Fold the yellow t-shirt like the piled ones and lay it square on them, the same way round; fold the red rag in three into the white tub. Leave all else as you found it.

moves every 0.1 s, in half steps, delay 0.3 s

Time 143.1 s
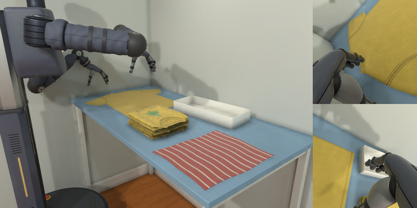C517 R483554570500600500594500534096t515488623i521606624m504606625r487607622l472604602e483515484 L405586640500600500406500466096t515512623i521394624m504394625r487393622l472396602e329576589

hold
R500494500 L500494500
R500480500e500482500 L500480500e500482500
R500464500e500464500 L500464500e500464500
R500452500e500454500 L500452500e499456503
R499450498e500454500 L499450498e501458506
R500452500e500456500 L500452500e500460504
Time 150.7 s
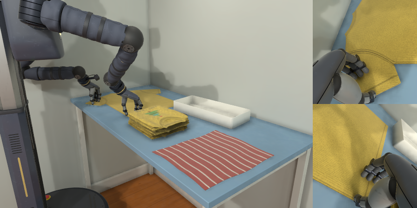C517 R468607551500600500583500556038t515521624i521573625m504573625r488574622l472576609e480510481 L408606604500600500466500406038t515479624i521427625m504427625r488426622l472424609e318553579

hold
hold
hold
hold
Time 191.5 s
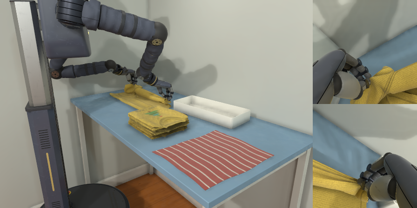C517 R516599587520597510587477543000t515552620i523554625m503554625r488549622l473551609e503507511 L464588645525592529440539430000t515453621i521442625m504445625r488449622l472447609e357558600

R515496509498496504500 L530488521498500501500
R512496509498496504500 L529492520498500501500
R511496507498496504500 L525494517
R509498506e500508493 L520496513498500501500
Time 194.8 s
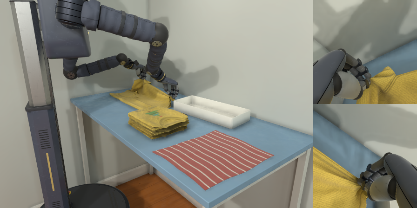C517 R522597591512599507586486550000t515552620i523554625m503554625r488549622l473551609e504508509 L478583655521594526440534428000t515453621i521442625m504445625r488449622l472447609e375562611

R501508502501500497500 L507514503498500501500
R499506498 L499514498498500501500
R492504495502502499500 L488512491498500501500
R488502491503504498500 L480508487e476496496
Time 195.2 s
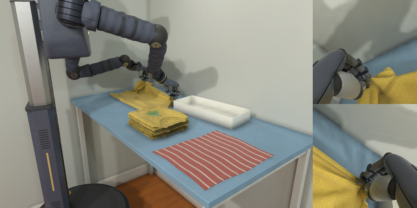C517 R524599592512599507586487550000t515552620i523554625m503554625r488549622l473551609e503509510 L482587657520595525440532427000t515453621i521442625m504445625r488449622l472447609e378562612

R485500491502504496500 L475502483502500499500
R486496490 L475496483
R486494490501502497500 L475494483502498499500
R489494490502502496500 L475492483503498498500
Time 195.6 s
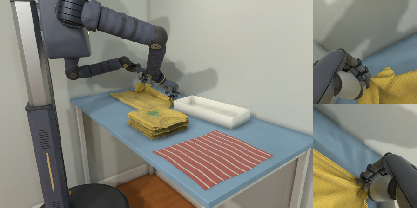C517 R523601591513599508586484548000t515552620i523554625m503554625r488549622l473551609e503510509 L480589655520595524439531427000t515453621i521442625m504445625r488449622l472447609e376562611

R489496490501504497500 L474492481503498498500
R488494491501504497500 L475492483503498498500
R486494492502504496500 L475498483503498498500
R485498491 L474504481505498497500
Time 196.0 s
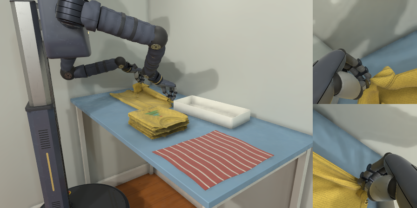C517 R520600589516598509587482546000t515552620i523554625m503554625r488549622l473551609e503511508 L474588652521594526440533427000t515453621i521442625m504445625r488449622l472447609e370562608

R485502491501504497500 L474508481505498497500
R486502490502504496500e499498506 L476512480502498496500
R485504491502504496500e499492510 L477516482502500496500
R486504492501504497500e498490515 L478518483505500497500
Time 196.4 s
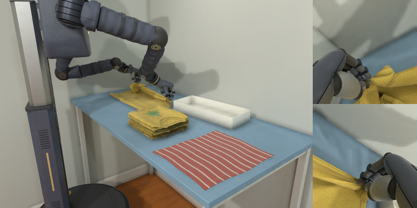C517 R517599587518598509587479544000t515552620i523554625m503554625r488549622l473551609e504511507 L468588648522593529442536427000t515453621i521442625m504445625r488449622l472447609e364561602

R488504491501504497500e498490515 L480518487505498497500
R489506490501504497500e497492514 L481518488503498498500e480492479
R490508492501502497500e497496514 L483520487503500498500m501508496e480492491
R490506495501502497500e496498512 L485520488503500498500e481492496
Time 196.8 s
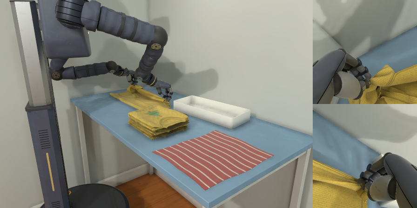C517 R514599585521597510588476541000t515552620i523554625m503554625r488549622l473551609e503510509 L463591644525592532444540428000t515453621i521442625m504445625r488449622l472447609e358559596

R490506495501502497500e496498512 L488518491503500498500e483492499
R491506494502502499500e495498510 L488516491503500498500e486492500
R494508494502502499500e496500509 L489516493503500498500
R494506494501502497500e495504508 L490516492
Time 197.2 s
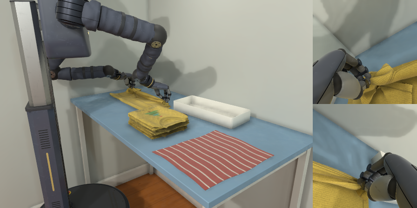C517 R512601583524597510588474539000t515552620i523554625m503554625r488549622l473551609e502509512 L460595641526590534445543428000t515453621i521442625m504445625r488449622l472447609e354558593

R495506496e495502508 L491514494502500499500e491496494
R493506497500502500500e495502508 L492512495501500497500e490494504
R497502499500502500500 L496506498e494496506
Le498500501
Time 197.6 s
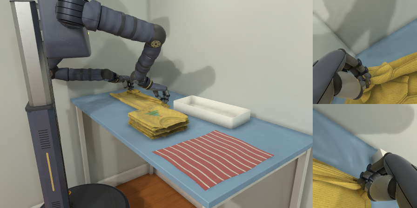C517 R510602582525596511589472537000t515552620i523554625m503554625r488549622l473551609e502509514 L457598640527589536446546430000t515453621i521442625m504445625r488449622l472447609e351557591

L500500500
hold
hold
hold
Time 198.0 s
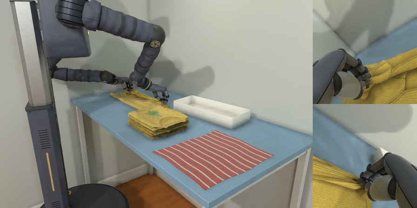C517 R509603582526596511589472536000t515552620i523554625m503554625r488549622l473551609e501509515 L456600639529589537446546430000t515453621i521442625m504445625r488449622l472447609e350556592

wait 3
R502500499t503514493i497486494m501493497 L501498502t503482491i499516494m501507497r500499500
R503500501t502502498i498493497m501498498r499504500l499504500 L502498503t501494498i500509497m500502499r500496500l500496500
R504498502t500486504i499503500m501505500r499510500l499510500 L502498503t500509502i500500499m500496500r500492500l500493500
R504498502t500484504i499503500m501504500r500507500l500509500 L502498503t499513503i500498500m500495500r500492500
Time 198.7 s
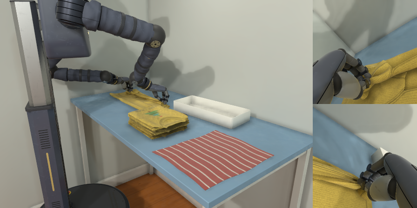C517 R510603582526596511589472536000t515552620i523554625m503554625r488549622l473551609e501509514 L456600639529589537446546430000t515453621i521442625m504445625r488449622l472447609e350556592

R506498501t500478504i499509500m501509500r500510500l500509500 L502496503t499518503i499494500m500492500r500492500l500492500
R506498501t500489502i499505500m500504500r500505500l501504500 L504496502t500511502i500495501m500496501
Rt500492500i500507500m500506500r500507500l500507500 L504498502t500507500i500495500m500495500r500494500l501493500
R503498501t500497500i500504500 L502498503i500497500
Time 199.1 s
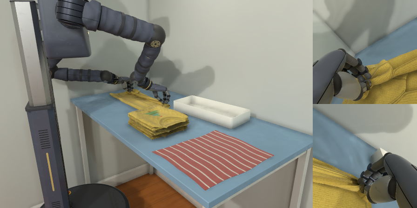C517 R510603582526596511589472536000t515542623i522556625m504557625r487557622l472559609e501509514 L457600640528589537446546430003t515460623i521442625m504442625r488442621l472441609e350556592

R504498502t500496500i500505500m500505500r500505500l500506500 L502498503t500503500i500496500m500496500r500496500l500495500
R504498502t500496500i500504500r500504500 L502498503t500503500i500496500m500497500r500497500
R504500502t500496500i500504500m500504500r500504500l500504500 L502498503t500503500i500496500m500496500r500496500l500496500
R504500502t500496500i500504500m500504500r500504500l500503500 L502498503t500503500i500497500
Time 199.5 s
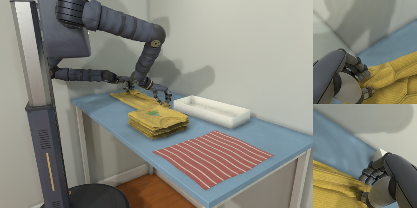C517 R511602583526596511589472536020t515529624i521564625m504564625r487564622l472567609e501509514 L458599641529589537446546430021t515471624i521436625m504435625r488435621l473433609e351556593

R504498502t500496500i500504500m500504500r500504500l500504500 L502496503t500504500i500497500m500496500r500496500l500496500
R504498502t500496500i500504500m500504500r500504500l500504500 L502496503t500504500i500497500m500496500r500496500l500496500
R506498501t500496500i500503500r500503500 L502498503t500504500i500497500r500496500
Rr500502500l500502500 L502498503m500498500
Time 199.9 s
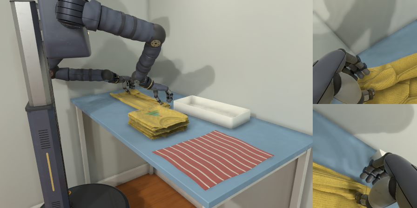C517 R512602583526596511589472536029t515525624i521569625m504569625r487569622l472571609e501508514 L458599641529589537446546430029t515475624i521431625m504431625r488431621l473429609e352557594

Rm500501500
L502498499502500499500i500499500
hold
hold
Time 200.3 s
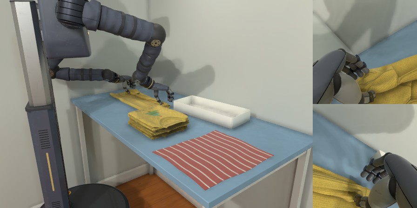C517 R513602583526596511589472536037t515521624i521573625m504573625r487573622l472575609e502508514 L459598642528589537446546430037t515479624i521428626m504427625r488426622l472425609e352557595

hold
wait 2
R499498498 L497500499498500501500
R496498498498500501500e502502492 L496498498
R494496494498500504500e505504485 L492496495497500502500
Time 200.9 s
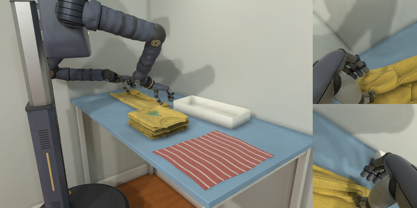C517 R513602583526596511589472536038t515520624i521573625m504573625r487574622l472576610e502508514 L459598642529588537446547430038t515480624i521427626m504427625r488426622l472425609e352557594

R490494492499498506500e507502481 L489494493496498505500
R488490491497498507500e509500480 L488490491494498506500
R486488492496498509500e509496480 L488486491493498504500
R487484494496498509500e509490485 L488484491492498505500
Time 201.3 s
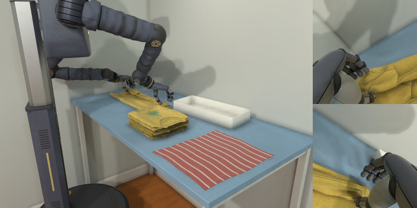C517 R512601583524597509589474537038t515520624i521573625m504573625r487574622l472576610e502509513 L457597642527589536446545429038t515480624i521427626m504427625r488426622l472425609e351556595

R487482494496498509500 L489482493493498507500
R488482496496498509500 L490482495493498507500
R493480497496498509500 L492480495492500505500
R494482499497498507500 L495480496493500504500
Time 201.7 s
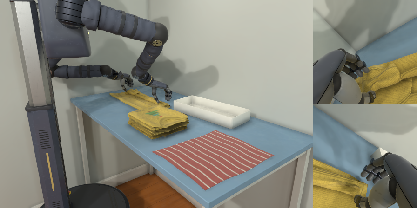C517 R509598581518598508590481539038t515520624i521573625m504573625r487574622l472576610e504507509 L455595639523592531445539426038t515480624i521427626m504427625r488426622l472425609e349555596

R494484499497498507500 L496484498496498505500
R496488500 L497488499498498504500
R498492501499500503500 L499492498497500502500
hold
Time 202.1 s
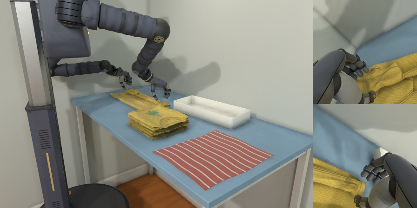C517 R507594580512599505590487541038t515520624i521573625m504573625r487574622l472576610e506503507 L453590638519595526444533424038t515480624i521427626m504427625r488426622l472425609e349554598

L500498500
hold
hold
L504500502i500501500r500502500l500501500
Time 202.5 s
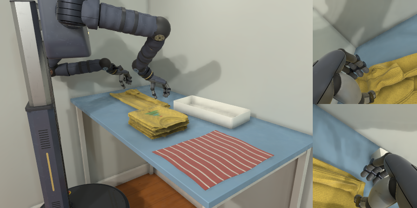C517 R506593580510599505591489541038t515520624i521573625m504573625r487574622l472576610e506502507 L452589638518595525444530423038t515480624i521427626m504427625r488426622l472425609e349555599

L509500504498500501500t501494500i500503500m500501500r500504500l500503500
L516498507495500503500t500497500i500504500m500503500r500503500e520508521
L522498510493500504500t501494499i500504499r500504500l500504500e529510527
L529498513493500507500t501485497i500509498m500505499r500503500
L532498513493500507500t500497500i500504500m500505500r500504500l500504500
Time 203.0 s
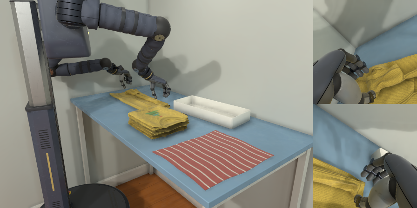C517 R506593580510599505591489541038t515520624i521573625m504573625r487574622l472576610e506502507 L453589639518595524444530423037t515479624i521428626m504427625r488428622l472426609e350555600

L535500514490502506500t500503501i500498501m500501500r500503500
L537502514488502507500t500498500i500501500m500502500r500504500l500504500
L536504516486500508500t500500501i500502500m500503500
L533506515487500510500t500496499m500502500r500504500l500504500
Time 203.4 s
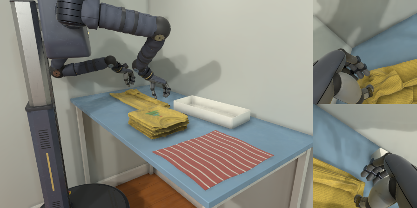C517 R506593580510599505591489541038t515520624i521573625m504573625r487574622l472576610e506502507 L459589641513597519443523421018t516467623i521436624m504432625r488432622l472430609e358558605

L530510514489502509500t501488496i500507498m500504499
L526512512488502507500t499497500i500504500m500504500r500504500l500504500
L520512509488500507500t499501502
L516512507491500508500t499504503i500501502m500503501r500504500l500504500
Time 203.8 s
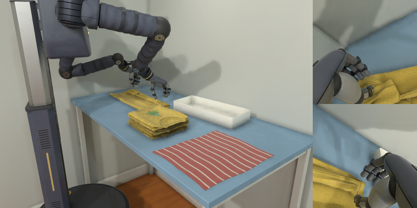C517 R506593580510599505591489541038t515520624i521573625m504573625r487574622l472576610e506502507 L467590644507599510441512420019t516469624i521436625m504435625r488436622l472434610e369561611

L513512506492500505500t500499501i500503500m500504500
L509510504493500504500t501494498m500502499
L507508503495500503500t500498500i500502500m500503500
Lt500494498i500503499m500501499
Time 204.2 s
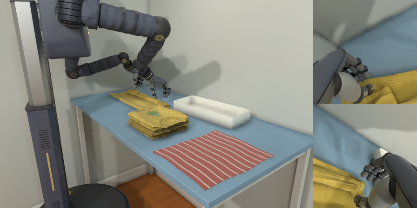C517 R506593580510599505591489541038t515520624i521573625m504573625r487574622l472576610e506502507 L471593646501600502440502420012t515466624i521440625m504439625r488440622l472438610e377561614

L501502502t501490497i499506498m500502499
Lt500502500i500499500m500500501
Lt499505502m500500501
Li500497501
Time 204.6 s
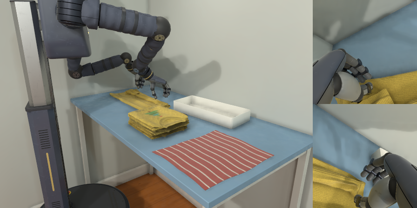C517 R506593580510599505591489541038t515520624i521573625m504573625r487574622l472576610e506502507 L473595646498600497440497420005t515462624i521443625m504442625r488442622l472440610e380562615

Lt500503501m500499500r500499500l500499500
L499502498i500499500
L498506497t500501500
L498510497
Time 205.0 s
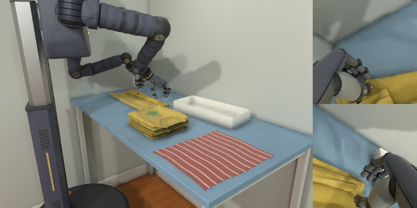C517 R506593580510599505591489541038t515520624i521573625m504573625r487574622l472576610e506502507 L473595646498600498440497420006t515463624i521442625m504443625r488442622l472440610e380562615

L497514495
L497518495
L497520495e494498501
L497520495
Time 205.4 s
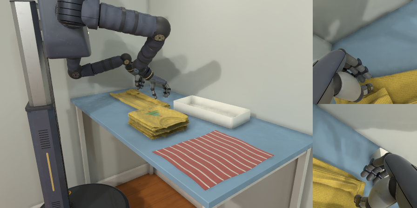C517 R506593580510599505591489541038t515520624i521573625m504573625r487574622l472576610e506502507 L472596646499600498440497420008t515464624i521442625m504442625r488441622l472439610e380562614

L495520496498500501500
L497518495
L498514497
L499512498
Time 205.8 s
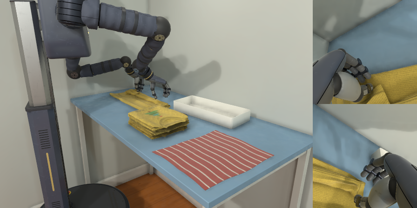C517 R506593580510599505591489541038t515520624i521573625m504573625r487574622l472576610e506502507 L472601645498600497440497420008t515464624i521442625m504441625r488441622l472439610e378562614

L500508500
hold
hold
hold
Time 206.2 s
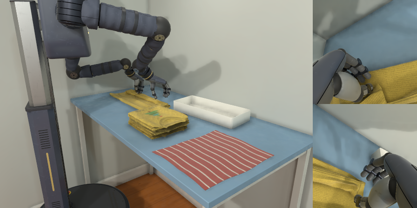C517 R506593580510599505591489541038t515520624i521573625m504573625r487574622l472576610e506502507 L471604644498600497440496420008t515464624i521442625m504441625r488441622l472439610e378562613

L500500500
L500502500
hold
L499502498
L499502498
L500502500
L500502500
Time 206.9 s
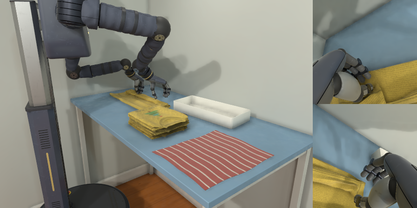C517 R506593580510599505591489541038t515520624i521573625m504573625r487574622l472576610e506502507 L471604644498600497440496420008t515464624i521442625m504442625r488441622l472439610e378562613

L500502500
hold
hold
hold
Lt500502500i500499501m500499500r500499500l501499500
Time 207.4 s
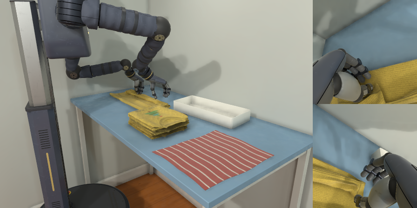C517 R506593580510599505591489541038t515520624i521573625m504573625r487574622l472576610e506502507 L471605644498600497440496420008t515464624i521442625m504442625r488441622l472439610e378562613

L499502498t500504500i500497501m500498500r500497500l501497500
L498502497501502502500t500502500i500498500m500499500r500499500l500499500
L497502495t500506500i500494500m500496500r500496500l500496500
L495502496t501504500i500496500m500499500r500499500l500499500
L497502495t501509500i500492500m500494500r500494500l500494500
L497502495498500501500t500505500i500495500m500498500r500498500l500498500
L497502495t500510500i500491500m500493500r500494500l500494500
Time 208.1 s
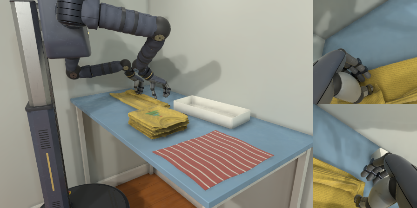C517 R506593580510599505591489541038t515520624i521573625m504573625r487574622l472576610e506502507 L471605643497600497440496420013t515467624i521439625m504440625r488439622l472437610e377562613

L497502495t500506500i500494500m500496500r500498500l500498500
L497502495t500510500i500491500m500492500r500494500l500494500
L497502495i500493500m500493500
L497504495498498501500t500508500i500491500m501491500r500494500l500494500
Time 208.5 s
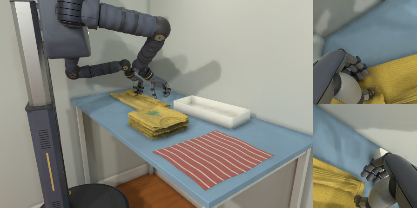C517 R506593580510599505591489541038t515520624i521573625m504573625r487574622l472576610e506502507 L470605642497600497439495421026t515474624i521433625m504435625r488435622l472432610e377562612

L496504498t500506500i500492500m501492500r500495500l500495500
L496502498498500501500t500506500i500492500m501491500r500495500l500495500
L495502496t500506500i500493500m500492500r500495500l500495500
L497504495i500494500m500493500r500496500
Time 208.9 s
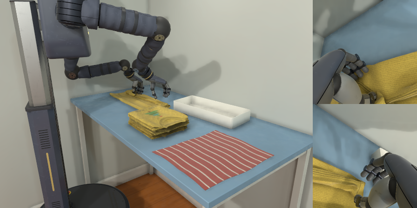C517 R506593580510599505591489541038t515520624i521573625m504573625r487574622l472576610e506502507 L469605641497600496440495420043t515483624i521425625m504427625r488428622l472426610e376562611

L498504497498500501500t500505500i500493500m499493501r500495500l500495499
L498502497
L495502496t501505500i501494500m499494501r500495500l500496500
L495504496
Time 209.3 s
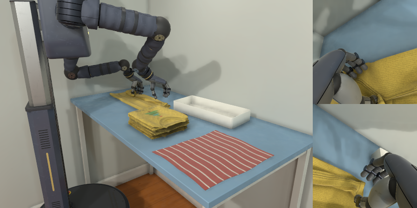C517 R506593580510599505591489541038t515520624i521573625m504573625r487574622l472576610e506502507 L469605640496600496440494420057t515489624i521418625m505418624r488422622l472420610e375562611

L498504497498500501500t501504500i501495500m500495500r500496500l500497500
L497504495t500503500i500496500r500497500l500496500
L495502496t500503500i500496500m500496500r500496500l501497500
L495502496497500502500t499500500i500496500m500496500r500496500l501496499
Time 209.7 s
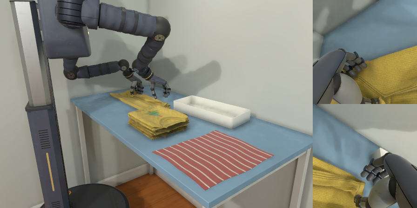C517 R506593580510599505591489541038t515520624i521573625m504573625r487574622l472576610e506502507 L468605639496600496440494420067t515494624i521413625m504413625r488417622l472415609e375562611

Li500496500m500496500
L497502495t499501500i500496500m500496500r500496500l500496499
L497504495t500501500i500498500m500498500r500498500
L497504495t500504500i500495500m500495500r500495500l500497499
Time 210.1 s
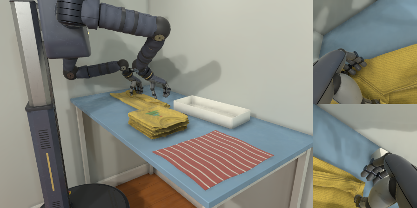C517 R506593580510599505591489541038t515520624i521573625m504573625r487574622l472576610e506502507 L467605638496600495440493421074t516497624i521408625m504408625r488412622l473411609e374562610

L495504496t500501500i500498500m500498500r500498500l500499500
L495502496498500504500t500505500i500495500m500495500r500494500l499495498
L497502495t500502500i500499500m499499501r500497500l500498499
L497504495t500506501i500495500m499495501r500493500l500495498
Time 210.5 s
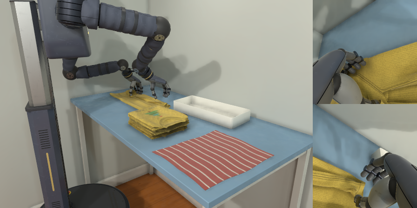C517 R506593580510599505591489541038t515520624i521573625m504573625r487574622l472576610e506502507 L467605638496600494440493420078t515497624i521405625m504405625r488408622l473408608e374562610

L495504496t500502500i500498500m500498501r500499500l500499499
L495504496t500506500i500494499m500494500r500495500l500495498
L495504496497500502500t500503499r500498500l500497499
L495504496t500506499i500494498m500493500r500495500l500496498
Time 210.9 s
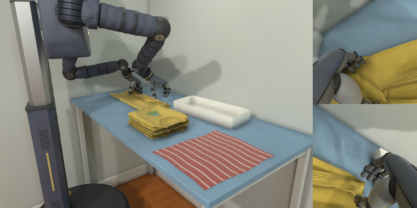C517 R506593580510599505591489541038t515520624i521573625m504573625r487574622l472576610e506502507 L466605637495600494440492421087t515502624i521400625m504400625r487403622l472404606e373562609

L495504496t500502499i500498499m500496500r500498500
L497504495t500505499i500496498m500493500r500495500l500496498
L497504495497500502500i500499500
Li500501501
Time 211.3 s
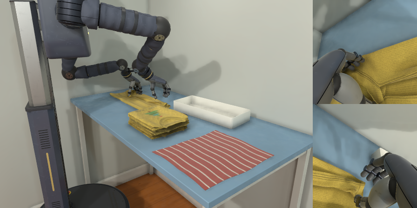C517 R506593580510599505591489541038t515520624i521573625m504573625r487574622l472576610e506502507 L465605635494600493440491421096t515507624i521395624m504395625r487398622l472400604e373562609

Lm500498500
Lm500499500
Lm500500501
hold
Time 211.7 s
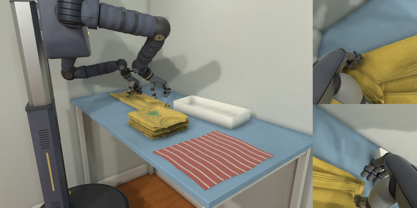C517 R506593580510599505591489541038t515520624i521573625m504573625r487574622l472576610e506502507 L464605635494600493440491421096t515512623i521392623m504390625r487393622l472396603e372562608

L500500500500500500500m500501500
Lm500501500
L500500500497500502500m500502500
L497494499497498502500
L496488498m500503500
